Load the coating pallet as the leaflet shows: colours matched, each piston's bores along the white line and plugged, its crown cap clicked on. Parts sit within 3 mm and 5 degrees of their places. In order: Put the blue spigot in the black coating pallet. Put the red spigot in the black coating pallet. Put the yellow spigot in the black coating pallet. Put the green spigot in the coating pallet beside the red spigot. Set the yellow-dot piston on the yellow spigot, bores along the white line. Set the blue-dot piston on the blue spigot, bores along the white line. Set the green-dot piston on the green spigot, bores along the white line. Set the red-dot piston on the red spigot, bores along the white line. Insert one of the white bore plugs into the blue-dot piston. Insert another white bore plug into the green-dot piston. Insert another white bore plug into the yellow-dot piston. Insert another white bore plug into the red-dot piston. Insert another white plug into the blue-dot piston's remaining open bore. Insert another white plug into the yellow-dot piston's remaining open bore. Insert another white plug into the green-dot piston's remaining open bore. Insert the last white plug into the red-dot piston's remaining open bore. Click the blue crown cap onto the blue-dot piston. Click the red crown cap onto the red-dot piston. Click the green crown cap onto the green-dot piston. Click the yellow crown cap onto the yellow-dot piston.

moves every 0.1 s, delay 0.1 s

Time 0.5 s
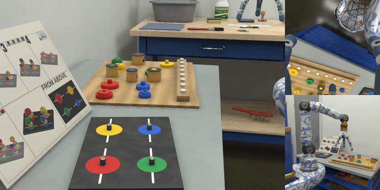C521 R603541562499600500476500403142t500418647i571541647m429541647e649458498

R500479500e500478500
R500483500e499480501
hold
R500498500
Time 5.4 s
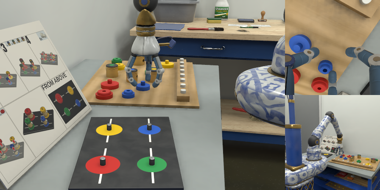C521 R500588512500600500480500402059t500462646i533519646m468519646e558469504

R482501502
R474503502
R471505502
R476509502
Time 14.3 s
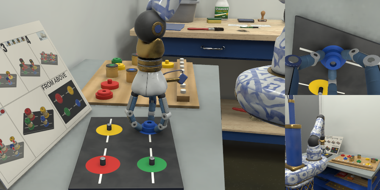C521 R502598448499600501480501402036t500475646i523513646m477513646e551475472

R500495500t500499500i501501500m499500500
R500489500t500498500i501501500m499501500
R499481501t500498500i501501500m499501500
R498468502t500495500i504503500m496503500
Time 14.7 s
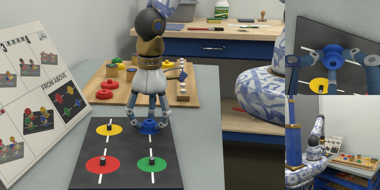C521 R502596448499600501480501402041t500472646i525514646m476513647e552474473

R497457507t500489500i509506500m491506500
R490456520t500485500i514508500m487508500
R481463535t500488500i510506500m489506500
R474476546i506503500m493504500
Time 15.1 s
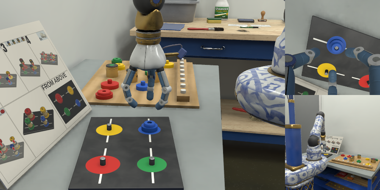C521 R500580452499600501481501402061t500461647i533520646m468519647e559467477

R470488552500500499500
R470498554
R470503556
R470507555500500500500
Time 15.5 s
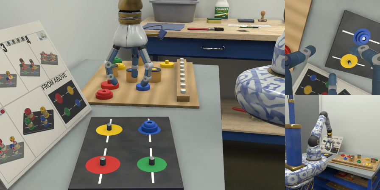C521 R488573473500600501481501402074t500455647i539523646m461523647e556468487

R470510554
R471515553
R472519551
R476525544500500501500
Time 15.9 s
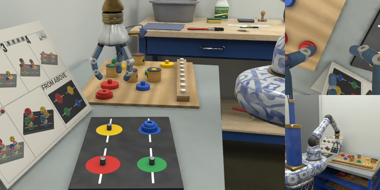C521 R476578496501600500481500402074t500455647i539523646m461523647e547477497

R480530536
R487529523
R493524511
R498514503
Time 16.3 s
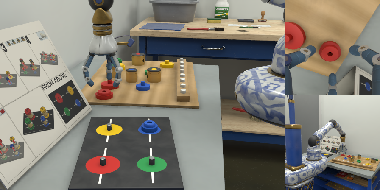C521 R467589511501600500481500402074t500455647i539523646m461523647e540490505

R500505501
hold
hold
R500500499
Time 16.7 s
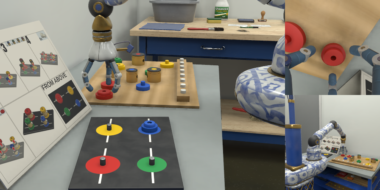C521 R467592512500600500481500402074t500455647i539523646m461523647e538492505

R499502499
R499504498499501500500
R499505498
R499504499
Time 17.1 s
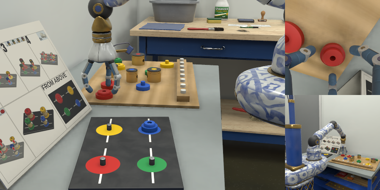C521 R466594512500600500480500402074t500455647i539523646m461523647e538493505

R500504500
R500505500
R500506500
R500506500
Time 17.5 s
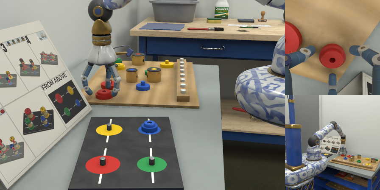C521 R466596511500600500480500402074t500455647i539523646m461523647e537494505

R500505500
R500505500
R500505500
R500505500
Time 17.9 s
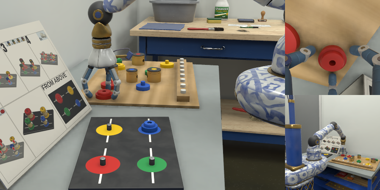C521 R466598511500600500480500402074t500455647i539523646m461523647e537495506

R500500500
R501499500
hold
hold
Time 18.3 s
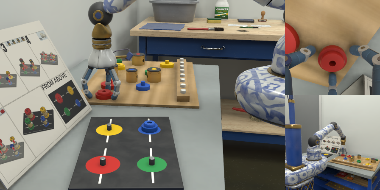C521 R466598511500600499480499402075t500455647i539523646m461523647e537495506

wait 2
Rt500502500i498499500m502499500
Rt500505500i496498500m504497500
hold
Rt500505500i496498500m504497500
Rt500505500i496498500m505498500
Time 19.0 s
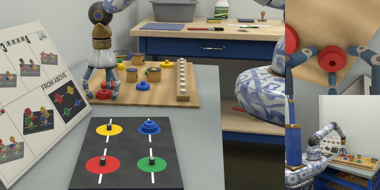C521 R466598511500600500480500402068t500459647i536521646m463521647e537495506

Rt500505500i496498500m505498500
Rt500505500i496497500m505498500
Rt500505500i496497500m505497500
Rt500505500i496498500m505497500
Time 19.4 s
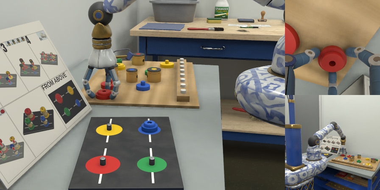C521 R466598511500600500480500402057t500465647i532519646m468519647e537495506

Rt500501500i499500500m501499500
Rt500505498i493496498m507496498
Rt500510496i487492495m514492495
Rt500514495i483490494m518490493
hold
Rm516490494
hold
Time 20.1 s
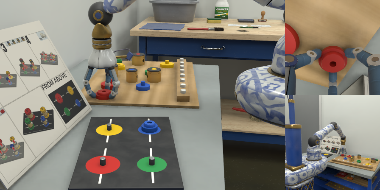C521 R466598511500600500480500402051t500468646i529517646m471517646e537495506

hold
R500489500
R500477497
R502469484
R503468468
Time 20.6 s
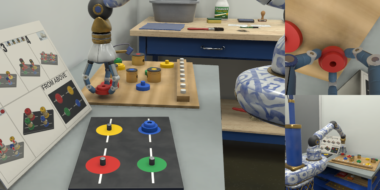C521 R466592510500600500480500402051t500468646i529517646m471517646e538493505

R504476452
R505484441
R506492436
R507494434
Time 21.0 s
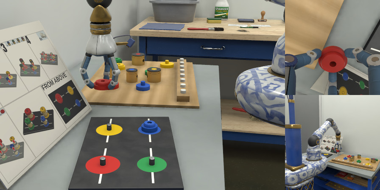C521 R468583489500600500480500402051t500468646i529517646m471517646e541485496

R507497435
R506498436
R506500435500500500500
R506501435
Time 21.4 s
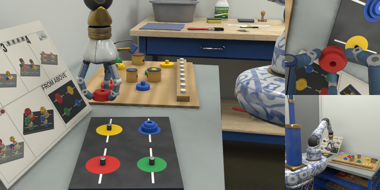C521 R471582462500600500480500402051t500468646i529517646m471517646e542484483

R506502435
R506503435
R506504434
R506506436i485490494
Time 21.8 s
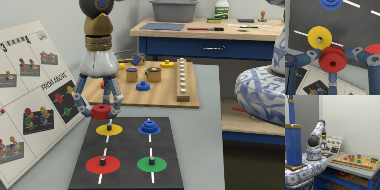C521 R473583434500600500480500402051t500468646i529517646m471517646e541489469

R505509441
R505511448
R503513461
R502514475
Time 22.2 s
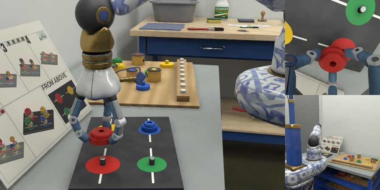C521 R476587410501600500480500402051t500468646i529517646m471517646e540499455

R501510488
hold
hold
hold
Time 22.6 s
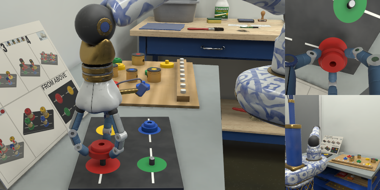C521 R476591406500600500480500402051t500468646i529517646m471517646e540505450

hold
hold
R500500500500499501500
R500502500
R501504500
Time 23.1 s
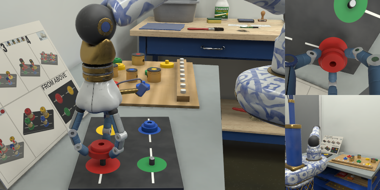C521 R476591406499600500481499402051t500468646i529517646m471517646e540505451

R501505500500500501500
R501505500
R501504500
R500505500
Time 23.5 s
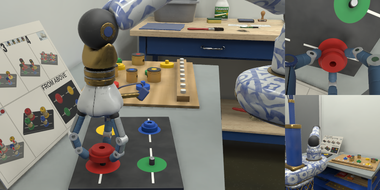C521 R476593406498600500481499402051t500468646i529517646m471517646e540504450

R500505500
R500504500
R500504500
R500505500
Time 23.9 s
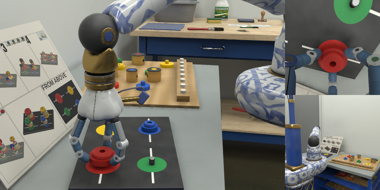C521 R476595406498600500481499402051t500468646i529517646m471517646e540505450

R500505500
R500505500
R500505500
hold
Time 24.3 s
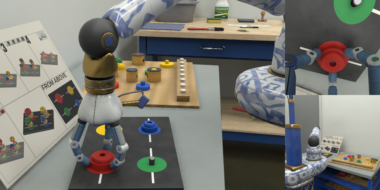C521 R476597406498600500481499402051t500468646i529517646m471517646e540507450

R500501500
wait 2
Rt500507498i492495498m508494497
Rt500501500i499500500m501500500
R500498500t500499500i501500500m499501500
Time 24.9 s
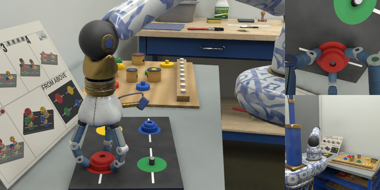C521 R476598405498600500481499402052t500467646i530517646m471517646e540507450

R500495500t500499500i501501500m499501500
R500488500t500498500i501501500m499501500
R500478501t500498500i502501500m498501500
R500462506501500500500t500492500i506503500m494503500
